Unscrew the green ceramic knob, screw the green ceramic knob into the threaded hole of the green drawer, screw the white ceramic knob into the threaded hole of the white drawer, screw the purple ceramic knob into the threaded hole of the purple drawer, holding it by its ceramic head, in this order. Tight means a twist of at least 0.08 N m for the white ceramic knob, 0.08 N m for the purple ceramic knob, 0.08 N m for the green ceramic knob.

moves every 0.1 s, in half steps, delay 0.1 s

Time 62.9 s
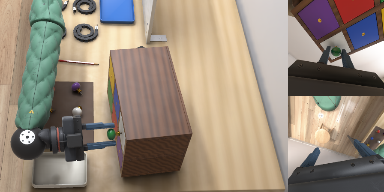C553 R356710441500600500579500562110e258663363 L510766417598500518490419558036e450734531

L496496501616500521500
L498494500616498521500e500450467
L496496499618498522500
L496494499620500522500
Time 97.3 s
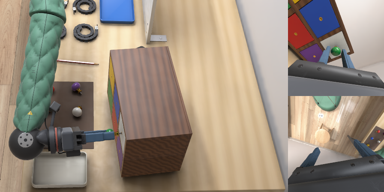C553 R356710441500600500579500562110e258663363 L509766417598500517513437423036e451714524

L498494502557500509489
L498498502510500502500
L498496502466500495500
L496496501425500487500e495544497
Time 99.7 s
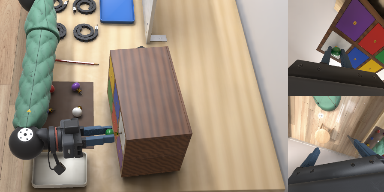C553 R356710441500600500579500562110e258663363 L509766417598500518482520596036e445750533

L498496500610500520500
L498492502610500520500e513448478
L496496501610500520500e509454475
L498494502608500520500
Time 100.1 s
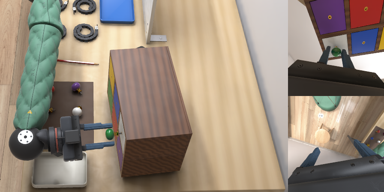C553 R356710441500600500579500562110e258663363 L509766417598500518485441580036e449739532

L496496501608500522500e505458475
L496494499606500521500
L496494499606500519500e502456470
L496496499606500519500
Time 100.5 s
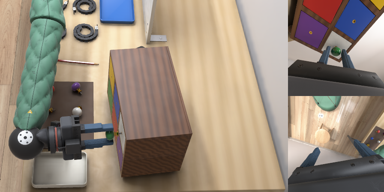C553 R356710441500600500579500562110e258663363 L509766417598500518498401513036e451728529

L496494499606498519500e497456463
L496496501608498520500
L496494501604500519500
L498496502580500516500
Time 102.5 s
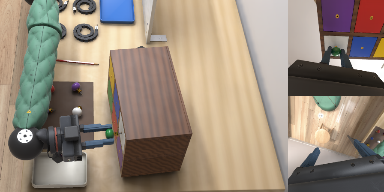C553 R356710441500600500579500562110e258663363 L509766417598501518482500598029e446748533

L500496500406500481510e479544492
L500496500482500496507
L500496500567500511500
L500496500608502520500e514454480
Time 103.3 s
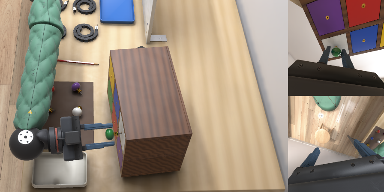C553 R356710441500600500579500562110e258663363 L509766417598500518486434574036e449737532

L496496499618500522500
L496496499614498521500e502452470
L496496501616498521500
L496494501616500521500
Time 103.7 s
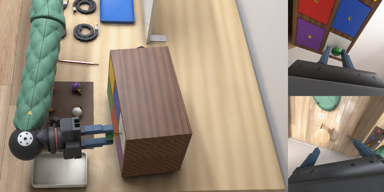C553 R356710441500600500579500562110e258663363 L509766417598499518500400496036e451726528

L496496499612500522500e497458463
L496494499588498518500
L496494499557498511490
L497498504510500502500
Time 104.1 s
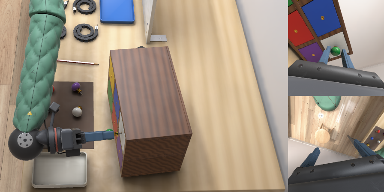C553 R356710441500600500579500562110e258663363 L509766417598500518511421440036e451718526

L498494502469500494500e494520491
L498494502425500487500
L498496502396500481500e490558498
L498496502382500476500
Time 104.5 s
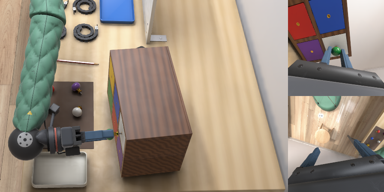C553 R356710441500600500579500562110e258663363 L509766417598500518504403477029e451723528

L498496502380500478500e487564502
L500496502380500478500
L500496500382500478500e482564496
L500496500384500479500
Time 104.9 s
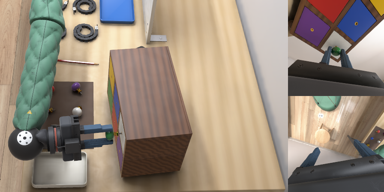C553 R356710441500600500579500562110e258663363 L509766417598500518489420560029e449735531

L500496500382500478500e480558498
L500496500384502479500
L500496500384500479500e477558493
L500496500380500478500
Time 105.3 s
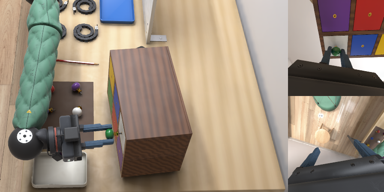C553 R356710441500600500579500562110e258663363 L509766417598501518482496598029e446747533

L500496500390500478500e475552491
L500496500429500486500
L500496500473500495500
hold
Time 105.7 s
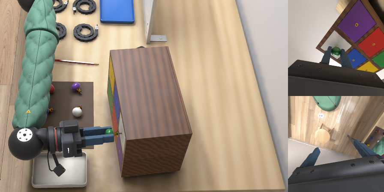C553 R356710441500600500579500562110e259663363 L509766417598500519484548586029e443754533

hold
L500496500538500504510
L500496500574500507507
L500496500592500508500e510464480
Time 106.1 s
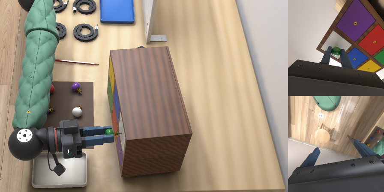C553 R356710441500600500579500562110e259663363 L509766417598498519482524595039e444751533

L500494500592500510500
L498494502592500510500e511460486
L496496501588502509500
L496494499590504510500
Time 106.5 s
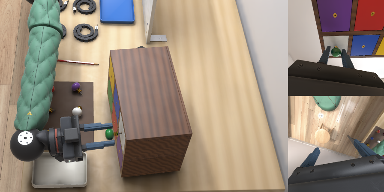C553 R356710441500600500579500562110e258663363 L509766417599493515484459590036e448742533

L498494500590506510500e511460494
L498496500589506512500
L498496500587506511500
L496496499587506513500e509458494
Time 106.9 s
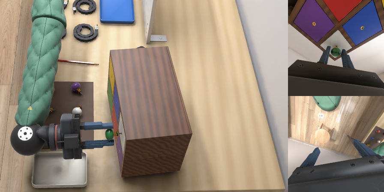C553 R356710441500600500579500562110e258663363 L509766417600494506492411545036e451733536

L498494502587506513500
L496494499587508513500
L496498499587508515500e505460487
L498496500588506518500
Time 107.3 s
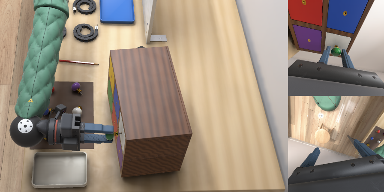C553 R356710441500600500579500562110e258663363 L509766417600503499503402482036e454722537

L498496502588506520500e502454478
L496498501587506522500
L496494501586506521500
L496496501586504521500e494464460
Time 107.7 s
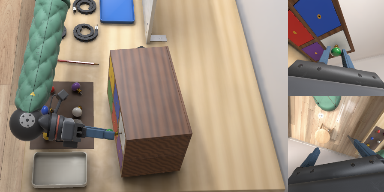C553 R356710441500600500579500562110e258663363 L509766417598518502513434426036e455711536

L498496502586502521500
L496496499587502524500
Re505510497 L496496501587502524500e482468435
L496496501587500524500
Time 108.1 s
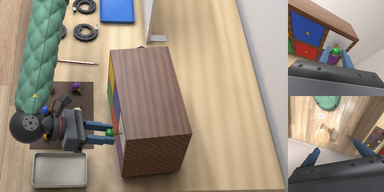C553 R356710441500600500579500562110e258663363 L509766417595528513518485403036e454705530

L495494503587498524500
L496496501587496524500
L496494501587496524500
L496494501587496524500e462498407
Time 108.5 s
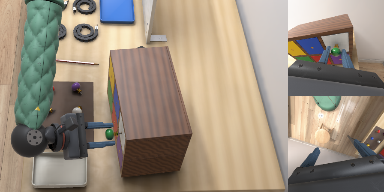C553 R356710441500600500579500562110e259663363 L509766417589528536515556418036e448697514

L495494503587494522500
L494494501588494520500
L494494501586494519500
L496494501588492518500
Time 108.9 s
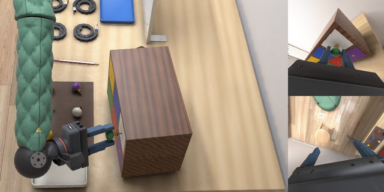C553 R356710441500600500579500562110e259663363 L509766418584512553505595470036e441696498

L498492502582492516486e453528421
L496494501553496511500e465524442
hold
L495496503502500500500
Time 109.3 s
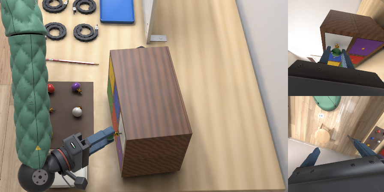C553 R356710441500600500579500562110e259663363 L509766418582497558498600509028e436697490

hold
hold
L496494501500500500493
L496494501500500500504
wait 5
L496496501471500494500
L496496501439500488500
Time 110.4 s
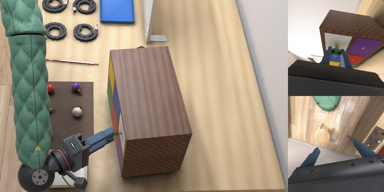C553 R356710441500600500579500562110e259663363 L509766418582497558498600507028e437697491

L498496502427500485500
L498496502427500485500
L498496502427500485500e518514530
Re502508500 L498496502427500485500
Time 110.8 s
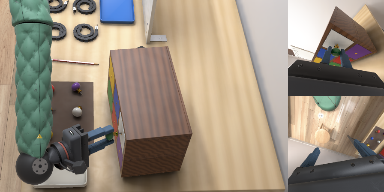C553 R356710441500600500579500562110e259663363 L508766418583519553507590456028e443696502

L498496502427498485500
L498496502427498487500
L500496500427498485500
L500496500429498486500
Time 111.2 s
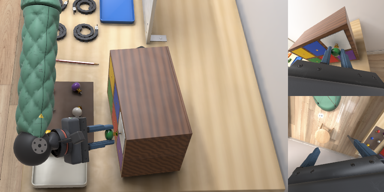C553 R356710441500600500579500562110e258663363 L508766417585536538514554417028e449697516

L498496500429500486500
L498496500427500485500
L498496500427498485500e513530547
L498494500427498487500
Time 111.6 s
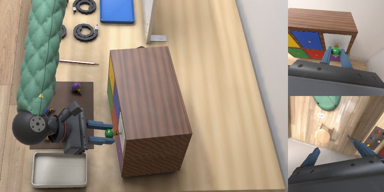C553 R356710441500600500579500562110e258663363 L509766417589542516517503401028e454701530

L498494500429498488500
L500494500429498488500e507538538
L498494500427498487500
L498494500427498487500
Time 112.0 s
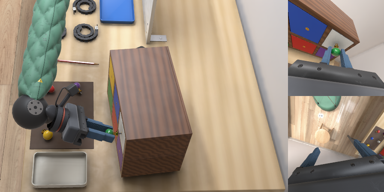C553 R356710441500600500579500562110e258663363 L509766417593537495515452414028e456707542

L498494500427498487500e501544527
L498494502429498488500
L498494500429498488500
L498494502433500491500
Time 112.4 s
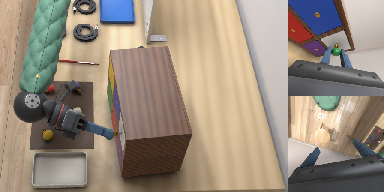C553 R356710441500600500579500562110e258663363 L509766417595523481509417445028e457714548

L496494501456500493500
L492496500
L490496500
L488496500e497500483
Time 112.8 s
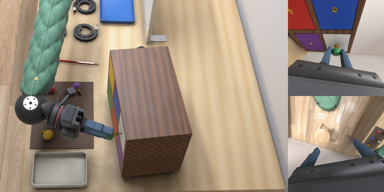C553 R356710441500600500579500562110e258663363 L508766417596510476504403475028e456720551

hold
hold
hold
hold
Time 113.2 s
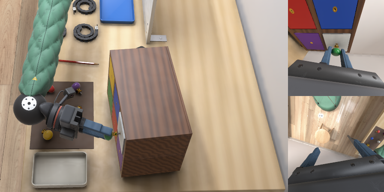C553 R356710441500600500579500562110e258663363 L508766417596510476504403475028e456719551

L494496501537500507510
L494496501573500515508
L494496501589500516500e500450451
L496498501591500516500
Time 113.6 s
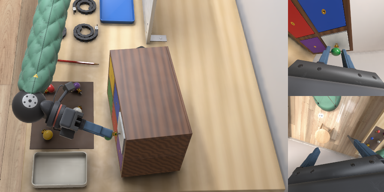C553 R356710441500600500579500562110e258663363 L507766417595527483511422438036e457712547

L498498500589500516500
L498496502589500516500
L498496502589500516500e483466411
L497496504589498516500
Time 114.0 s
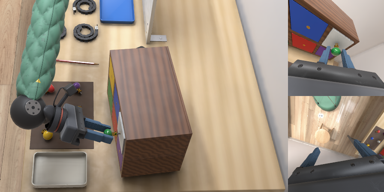C553 R356710441500600500579500562110e258663363 L508767417591541506516478404036e455703534

L495494503587498515500
L495496503591498516500
Re505510497 L495494503589500516500e464488395
L496494501589500516500
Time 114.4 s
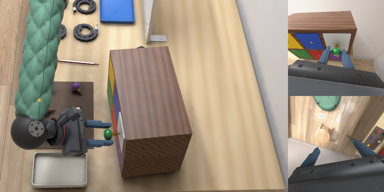C553 R356710441500600500579500562110e258663363 L507767417586538533516542411036e450697517

L498492502589500516500
L495498503589498516500
L497494504587498515500
L496494501589500516500
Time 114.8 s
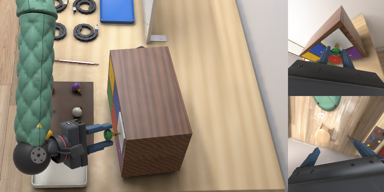C553 R356710441500600500579500562110e259663363 L508766418582520553508589455036e443696501

Re501512496 L496494501589502516500e451520417
L496494501581500514486
L496492501549500508500
L498494502520500504500
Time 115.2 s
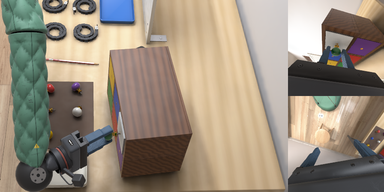C553 R356710441500600500579500562110e259663363 L507766418582496557499600508029e436696490

L498496502
L498496502494500499500
L498496502469500494493
L498496502439500490504
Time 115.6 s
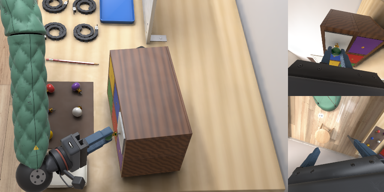C553 R356710441500600500579500562110e259663363 L507766418582500558500600500028e437696492

L500498502425500487500
L500496502425500485500e518514530
L500496500424500485500
L500496500425500487500
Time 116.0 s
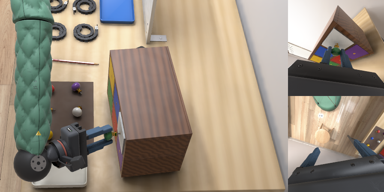C553 R356710441500600500579500562110e258663363 L508766418583523551509584447028e444696503

L500496502425500487500
L500496502424500485500
L500496500424500485500e520518551
L498496500424500485500
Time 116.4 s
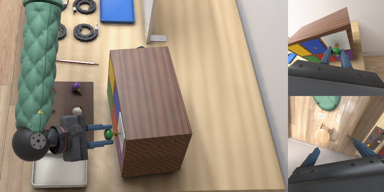C553 R356710441500600500579500562110e258663363 L508766417586539533516542411028e450697517

L498496500424500485500
L500496500425500485500
L500496500423500487500
L500494502424500485500e511532547
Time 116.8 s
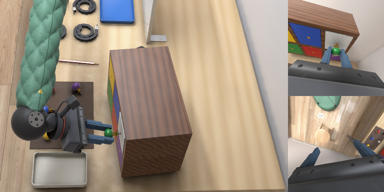C553 R356710441500600500579500562110e258663363 L508767417590542510518486403028e454702533

L500494502425500485500
L500494500425500485500
L500496500425500485500
L500496500424500485500
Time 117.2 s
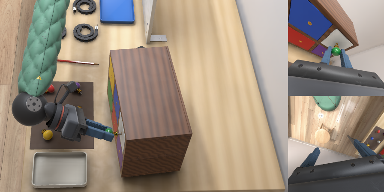C553 R356710441500600500579500562110e258663363 L508766417594533489514435425028e456709544

L500496500424500485500e498552518
L500496502424500485500
L500494502425500485500
L500494502427500485500e493552496
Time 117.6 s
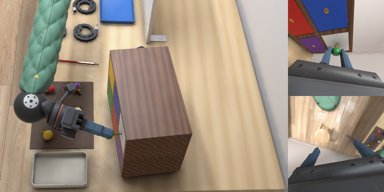C553 R356710441500600500579500562110e258663363 L508766417596513476506404472028e456719551

L496496501455500489500
L494496501
L492496500
L490496500
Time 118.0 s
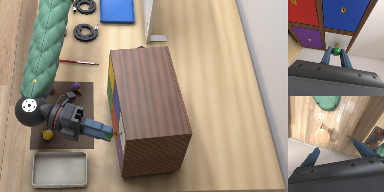C553 R356710441500600500579500562110e258663363 L508766417597504474502400491028e456722552

hold
L496496499500500500500
hold
hold
hold
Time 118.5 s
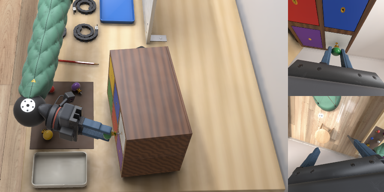C553 R356710441500600500579500562110e258663363 L507766417597504474502400491028e456722551

L496496501
hold
L496494501
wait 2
L496496499
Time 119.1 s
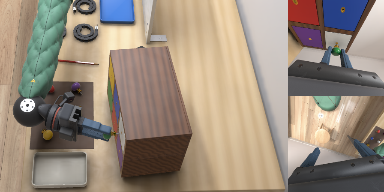C553 R356710441500600500579500562110e258663363 L507766417597504474502400491028e456722551

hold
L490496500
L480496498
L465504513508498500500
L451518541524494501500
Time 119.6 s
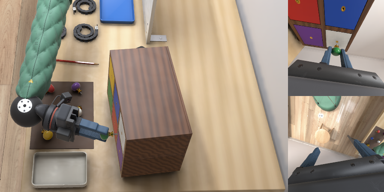C553 R356710441500600500579500562110e258663363 L503766417597505475502401489028e456723551

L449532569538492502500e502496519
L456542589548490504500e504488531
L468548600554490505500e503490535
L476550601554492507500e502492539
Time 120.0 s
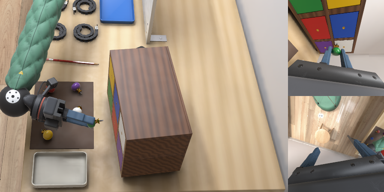C553 R356710441500600500579500562110e258663363 L495775435598514484506410458028e457720560

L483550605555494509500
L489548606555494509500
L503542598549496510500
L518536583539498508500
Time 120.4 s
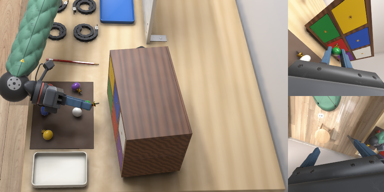C553 R356710441500600500579500562110e258663363 L493786456597524494512433427028e457718573

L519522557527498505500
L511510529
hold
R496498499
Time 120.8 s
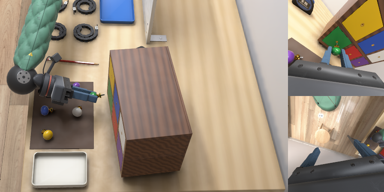C553 R356710441500600500579500562110e258663363 L496790464596527498515443419028e456717577

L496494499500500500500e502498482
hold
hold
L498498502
